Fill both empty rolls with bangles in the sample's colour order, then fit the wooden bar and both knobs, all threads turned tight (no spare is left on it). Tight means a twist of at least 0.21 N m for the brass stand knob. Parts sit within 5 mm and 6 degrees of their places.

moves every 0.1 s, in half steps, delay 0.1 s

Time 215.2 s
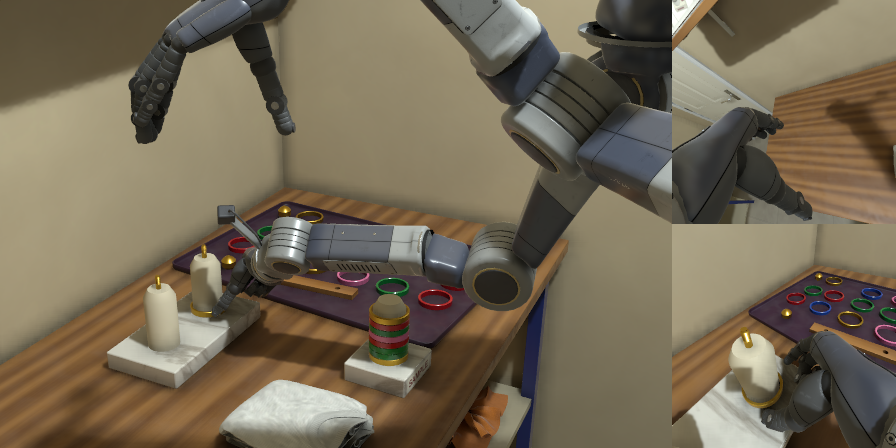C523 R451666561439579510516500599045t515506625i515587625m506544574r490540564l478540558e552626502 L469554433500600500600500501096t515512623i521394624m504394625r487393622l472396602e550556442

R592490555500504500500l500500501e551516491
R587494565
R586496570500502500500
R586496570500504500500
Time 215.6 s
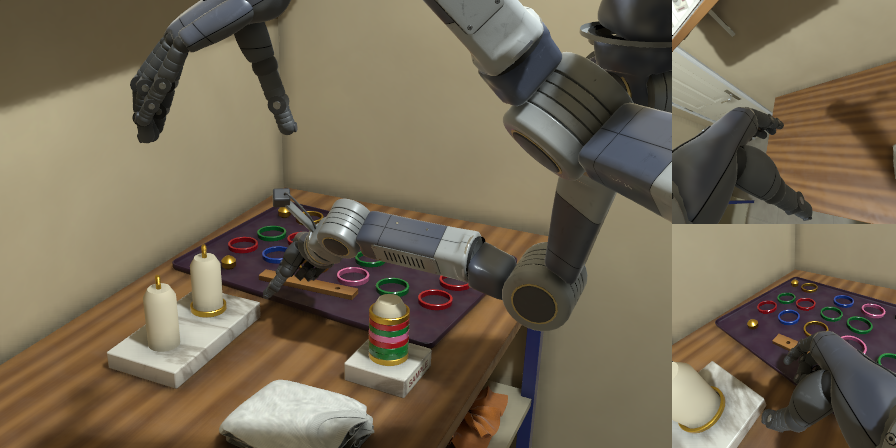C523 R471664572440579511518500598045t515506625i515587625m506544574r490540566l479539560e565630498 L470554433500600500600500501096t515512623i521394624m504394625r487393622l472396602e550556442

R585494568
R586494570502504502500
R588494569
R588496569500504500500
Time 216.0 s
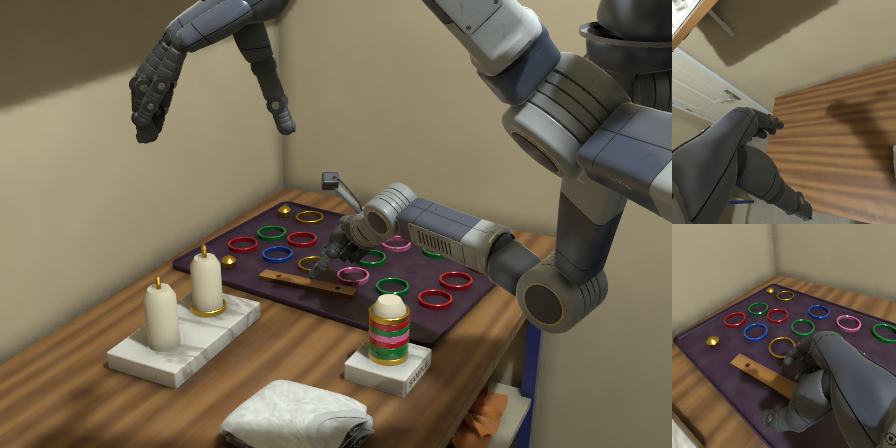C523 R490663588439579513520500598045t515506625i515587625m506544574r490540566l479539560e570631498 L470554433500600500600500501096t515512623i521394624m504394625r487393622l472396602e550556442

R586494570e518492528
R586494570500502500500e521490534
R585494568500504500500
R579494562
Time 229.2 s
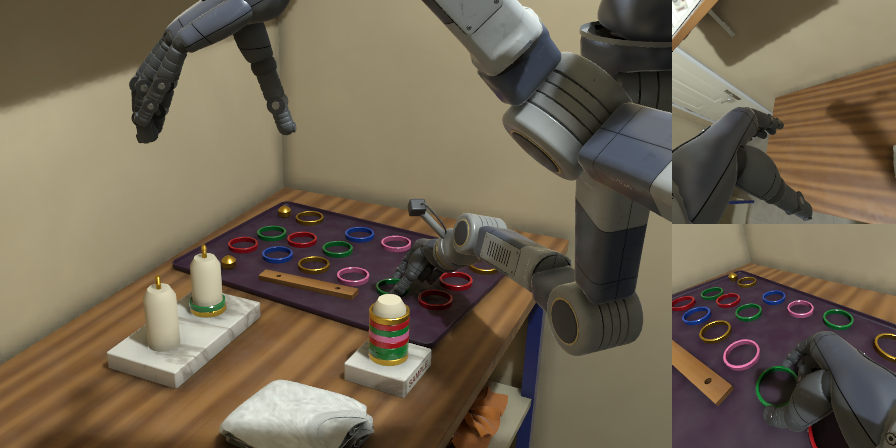C523 R521676590439579509515500599037t515510624i515579625m506544565r490541559l479541553e577633486 L470554433500600500600500501096t515512623i521394624m504394625r487393622l472396602e549556442

R495476495
R489468493
R470458486500496500500
R447448477500492500500
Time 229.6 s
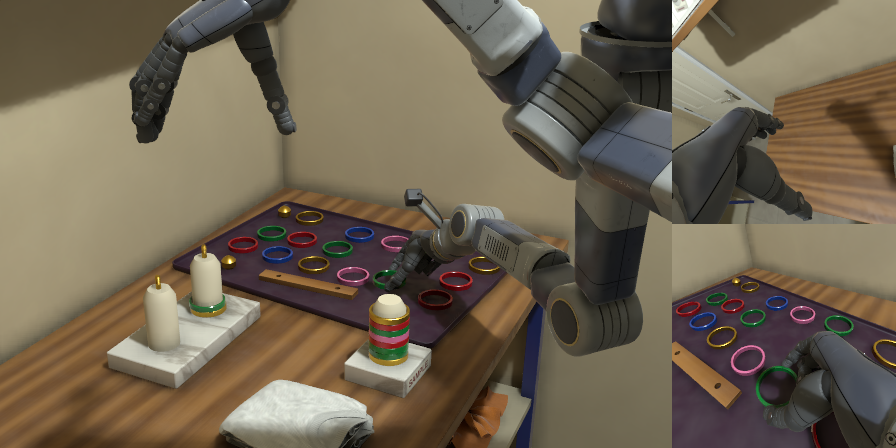C523 R519671589439579509515500599037t515510624i515579625m506544565r490541559l479541553e577633486 L470554433500600500600500501096t515512623i521394624m504394625r487393622l472396602e549556442

R427448469502492500500
R416452462500490500500
R412452461500488500500
R410452461500490500500
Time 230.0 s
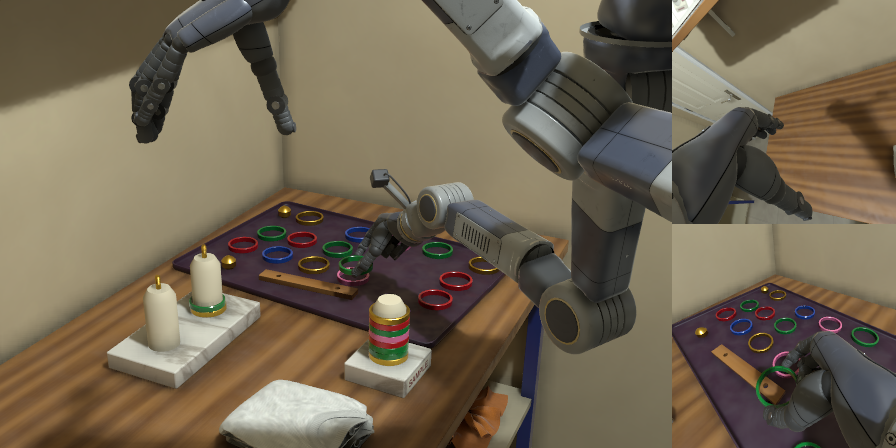C523 R502660582439579505508500600037t515510624i515579625m506544565r490541559l479541553e575633488 L469554433500600500600500501096t515512623i521394624m504394625r487393622l472396602e549556442

R410452461500490500500
R412452461500490500500e477490539
R412452461500490502500e473488544
R412452463500488502500t501507500r499501499
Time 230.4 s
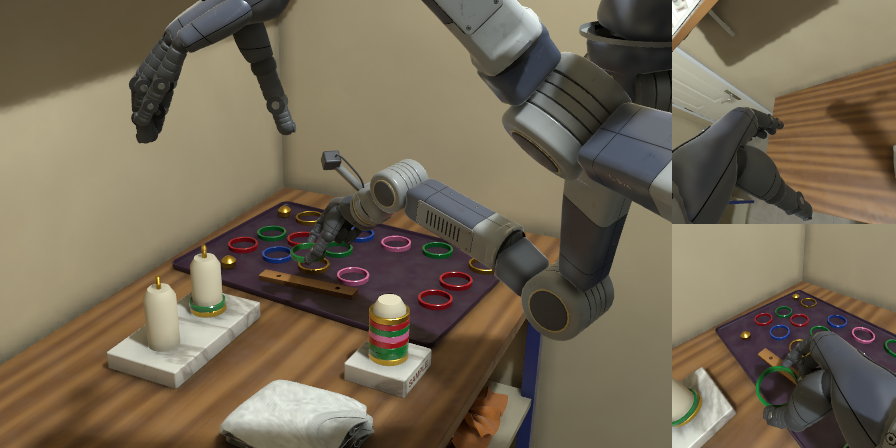C523 R482650574439579500500500600037t515510624i515579625m506544565r490541559l479541553e570632494 L469554433500600500600500501096t515512623i521394624m504394625r487393622l472396602e550556442

R412452461500488500500
R414452461500490500500
R421456464500490500500
R434462470500492500500
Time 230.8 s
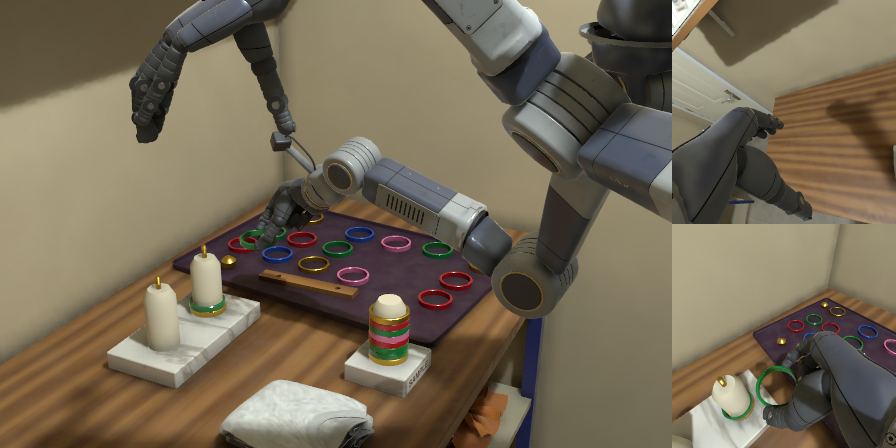C523 R462640566439579495492500600037t515510624i515579625m506544565r490542558l478541553e562628503 L469554433500600500600500501096t515512623i521394624m504394625r487393622l472396602e550556442

R463476483
R491490493
hold
hold
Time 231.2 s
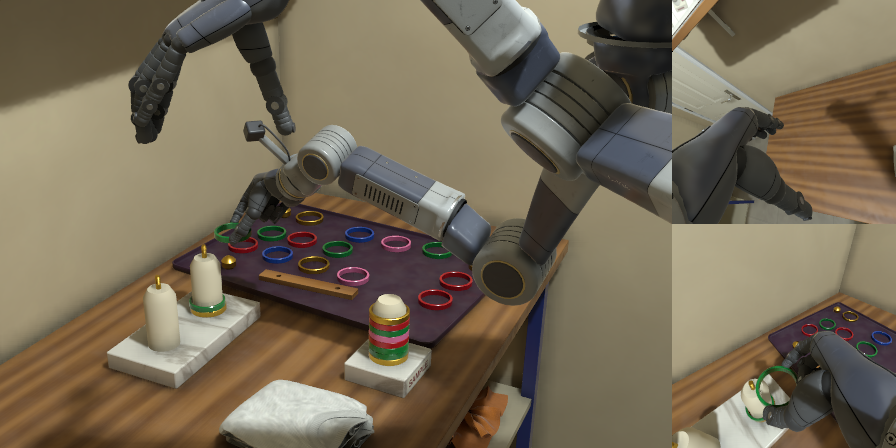C523 R455636563439579494490500599037t516510624i515579625m506544565r490542558l478541553e555625507 L469554433500600500600500501096t515512623i521394624m504394625r487393622l472396602e550556442

hold
hold
R469506496
R441514496
R445528495
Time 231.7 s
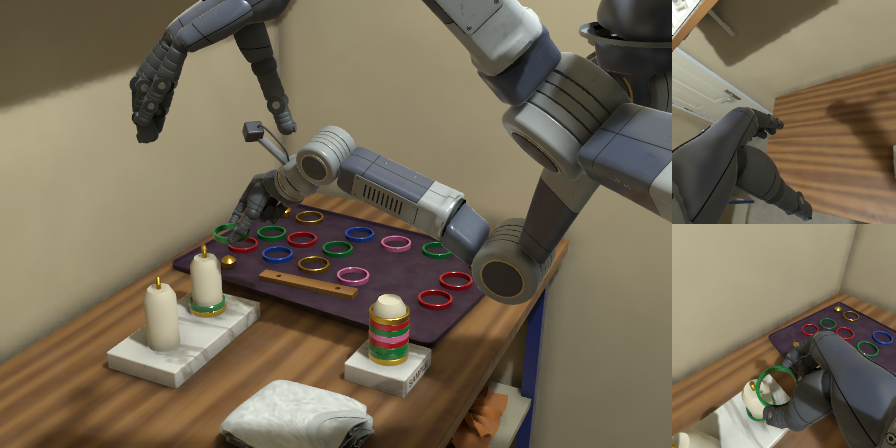C523 R452637563439579493490500599037t516510624i515579625m506544565r490542558l478541553e554624507 L470554433500600500600500501096t515512623i521394624m504394625r487393622l472396602e550556442

R463542495
R481546494e494496503
R496546499
R504548499
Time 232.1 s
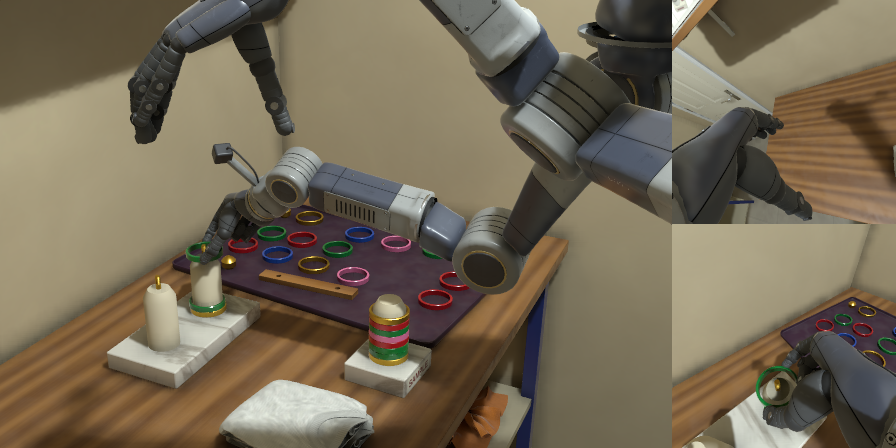C523 R442646562439579493489500599037t516510624i515579625m506544565r490542558l478541553e549621509 L469554433500600500600500501096t515512623i521394624m504394625r487393622l472396602e550556442

R504548498
R502548498
R502548498
R502542498
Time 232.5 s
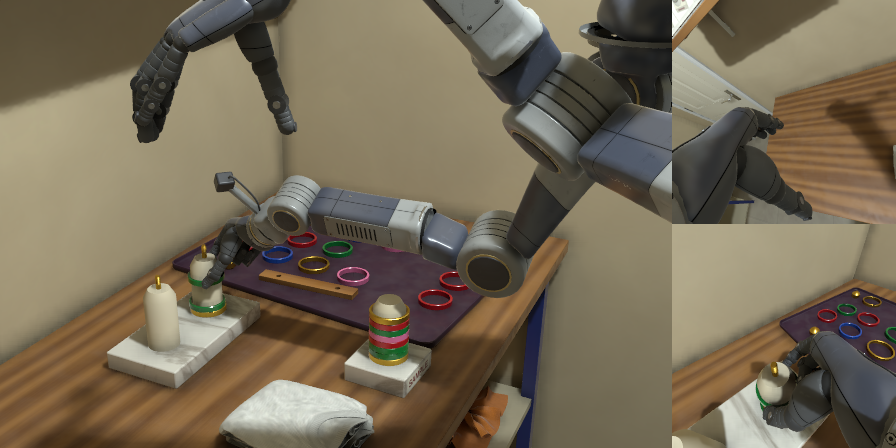C523 R443657562439579494490500599037t516510624i515579625m506544565r490542558l478541553e549622507 L470554433500600500600500501096t515512623i521394624m504394625r487393622l472396602e550556442

R504534498
R504518498500498502500
hold
hold
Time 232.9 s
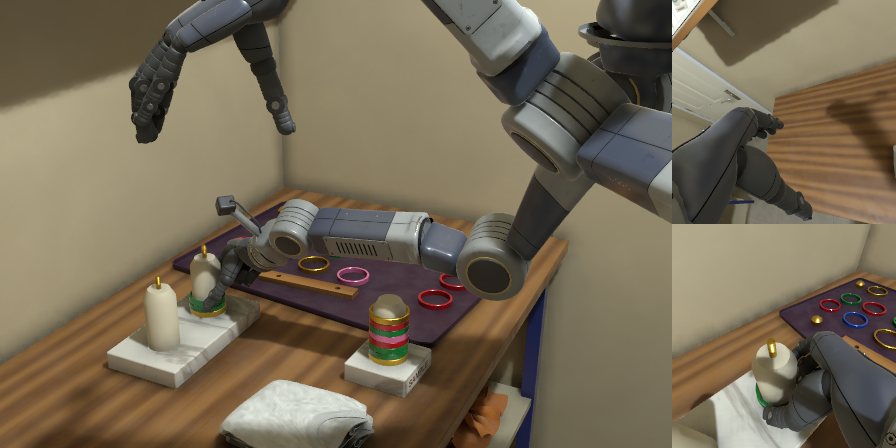C523 R442665562439579493489500599037t516510624i515579625m506544565r490542558l478541553e549623506 L469554433500600500600500501096t515512623i521394624m504394625r487393622l472396602e550556442

R502498498
Rt501505500i500495500
Rt500502500i500498500
Rt500499500i500501500
Rt500498500i500502500
Rt500497500i500503500
Rt500496500i500504500
Rt499497500i500506500m500500504r500498503l500500502
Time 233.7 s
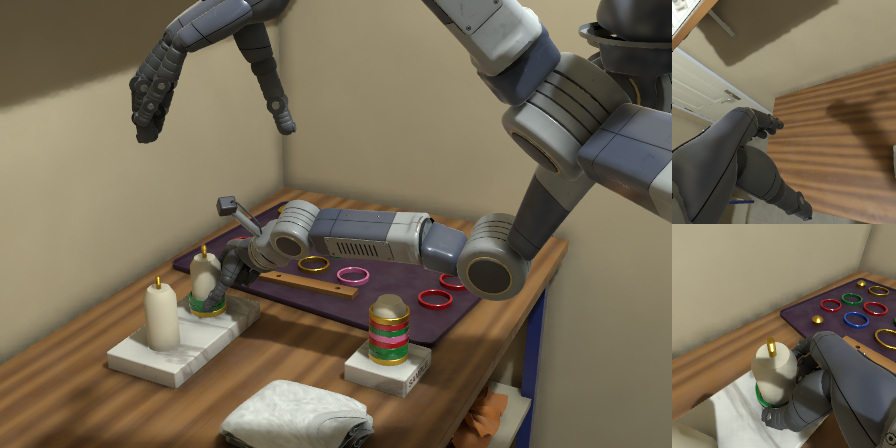C523 R442665562439579493489500599041t516507624i515582625m506544565r490542558l478541553e549623506 L470554433500600500600500501096t515512623i521394624m504394625r487393622l472396602e550556442

Rt499500500m500500506r500499505
R506496499m500500506l501498503
R520488499m500500505r500500504l501498503
R539480503r500500502l501499503
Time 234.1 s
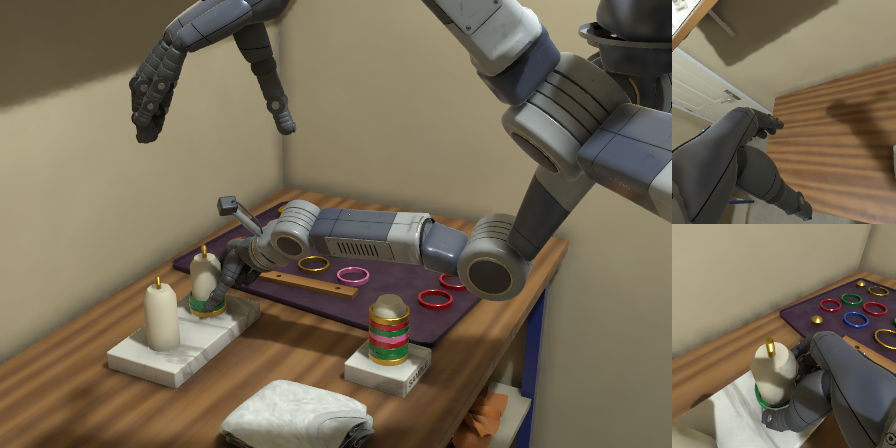C523 R443665562439579493488500599044t515506624i515587625m506544571r490541563l479540556e550623506 L469554433500600500600500501096t515512623i521394624m504394625r487393622l472396602e550556442

R565478506m500500502r500500502l500500502
R590478508r500500502l500500502
R603486513500498500500
R607494516e564522467
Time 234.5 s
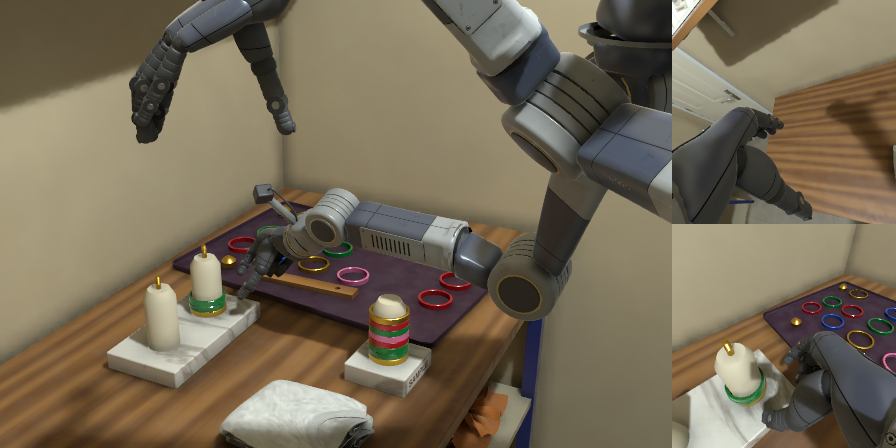C523 R459660564438579493489500599044t515506624i515587625m506544574r490541565l478539559e560628502 L470554433500600500600500501096t515512623i521394624m504394625r487393622l472396602e550556442

R609498516500498500500
R609500516500496500500
R609502516
R609502516500496500500
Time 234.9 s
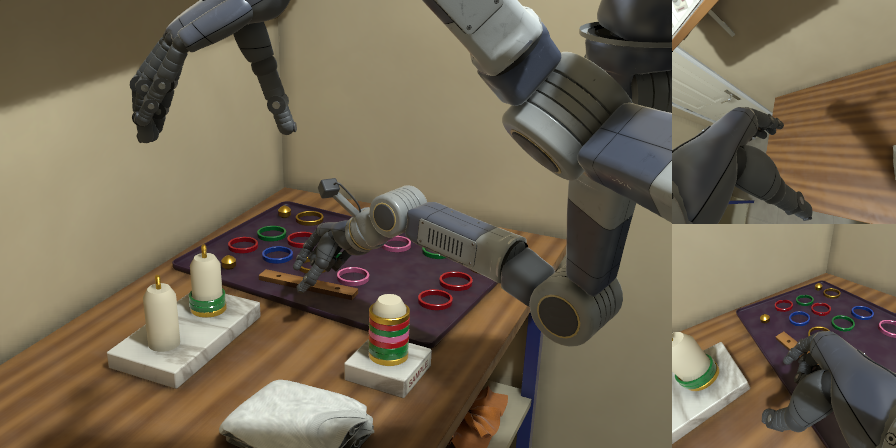C523 R483660568439579492487500599044t515506624i515587625m506544574r490541566l478539559e573632493 L470554433500600500600500501096t515512623i521394624m504394625r487393622l472396602e550556442

R609502516
R609502516500496498500
R607502516
R607500516500496500500
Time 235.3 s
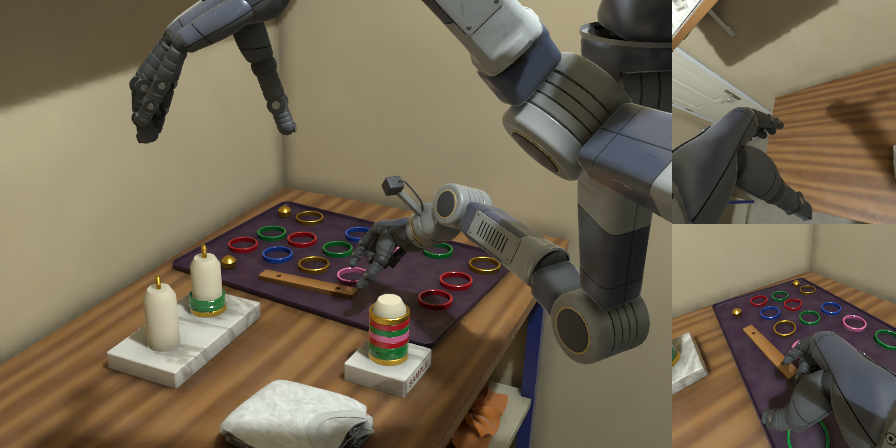C523 R507661572439579490484500599044t515506624i515587625m506544574r490541566l478539559e578634483 L470554433500600500600500501096t515512623i521394624m504394625r487393622l472396602e549556442

R609500516
R609502516500496500500
R609502516
R607502516e490498517
